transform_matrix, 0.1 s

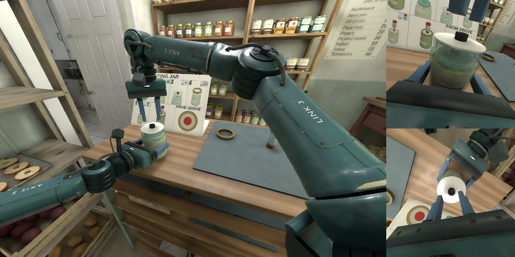R 542 -74 163, 0 1 -100, 3 100 1, 37. L 543 -73 54, 65 -75 -15, -75 -66 -1, 87. Base. Head -24 29. Camera 112 -37 344, 79 -36 -49, -41 -91 0
right matrix: -0.999 0.034 0.003 0.542 0.034 0.999 0.008 -0.074 -0.003 0.008 -1.000 0.163; gripper: 0.037
left matrix: 0.093 -0.755 0.649 0.543 -0.115 -0.656 -0.746 -0.073 0.989 -0.005 -0.148 0.054; gripper: 0.087
base: 0.000 0.000 0.000
head: -0.425 0.510

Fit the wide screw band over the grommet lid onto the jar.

right matrix: -0.999 0.033 0.004 0.533 0.033 0.999 0.009 -0.105 -0.003 0.009 -1.000 0.191; gripper: 0.077
left matrix: 0.090 -0.755 0.650 0.543 -0.123 -0.656 -0.745 -0.073 0.988 -0.013 -0.152 0.054; gripper: 0.077
head: -0.423 0.510
